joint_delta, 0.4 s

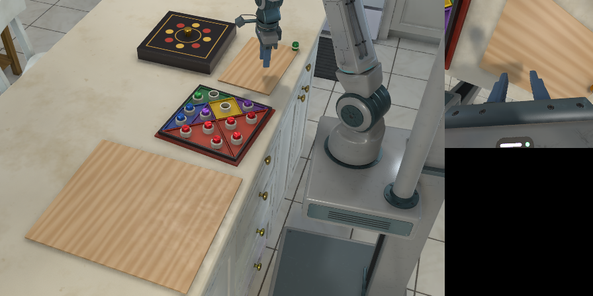R joints 26 19 -19 118 10 45 -75, 377 -283 77, 1 1 -100, 41 -91 0, 37. Torso joints 537. Base. Camera 142 1175 1096, 18 -70 -69, -97 -25 0

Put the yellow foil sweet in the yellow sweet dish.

R606615484316541578380500 B500500500
